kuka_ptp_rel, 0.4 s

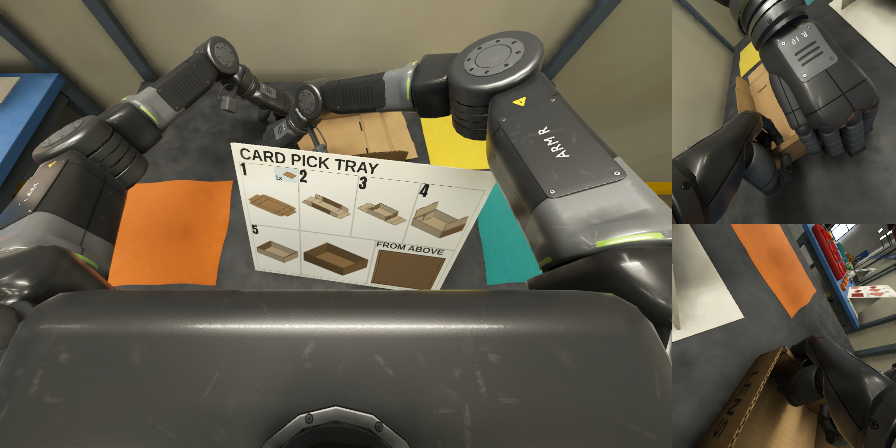R joints 86 -1 -117 64 125 -32 -63, 485 139 22, 21 2 -98, -23 97 -3, 4, tips 15 43 120, 20 62 124, 4 62 122, -13 63 121, -27 66 109. L joints 68 28 -71 56 99 -67 -64, 572 156 37, -1 4 -100, -14 99 5, 1, tips 19 -34 106, 19 -55 104, 6 -46 61, -10 -43 56, -22 -42 51. Torso joints 325. Base. Head 0 66. Camera 62 2 572, 39 0 -92, 0 -100 0

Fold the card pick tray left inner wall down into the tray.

R: PTP_REL {A1 -0.12, A2 -0.41, A3 0.06, A4 -0.36, A5 -0.12, A6 -0.05, A7 0.20}
R: GRIP(0.0)
R: SET_thumb({thumb_x 0.0, thumb_y 1.7, thumb_z 1.2})
R: SET_index({index_x -0.1, index_y -4.5, index_z -1.2})
R: SET_middle({middle_x 0.0, middle_y -3.6, middle_z 0.1})
R: SET_little({little_x 0.0, little_y -4.3, little_z 0.0})
L: PTP_REL {A1 0.00, A2 -0.04, A3 0.00, A4 -0.09, A5 0.01, A6 -0.02, A7 -0.05}
L: GRIP(0.1)
L: SET_thumb({thumb_x 0.6, thumb_y -4.4, thumb_z -2.7})
L: SET_index({index_x -0.1, index_y 1.6, index_z 1.3})
